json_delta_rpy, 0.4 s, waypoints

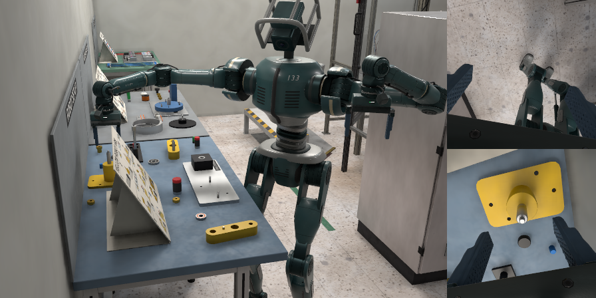R 487 -551 1021, 1 0 -100, 66 -75 0, 72. L 311 390 1169, 0 0 -100, 34 -94 0, 110. Base. Camera 1668 674 1608, -81 -48 -35, -51 86 0

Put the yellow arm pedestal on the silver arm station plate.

{"right": {"position": {"x": 3.5, "y": 1.0, "z": -97.6}, "rotation": {"roll": -0.2, "pitch": 0.4, "yaw": 0.0}}, "left": {"position": {"x": 0.2, "y": 0.0, "z": -0.1}}, "base": {"forward": -0.1, "left": 0.0, "turn_left": 0.0}}
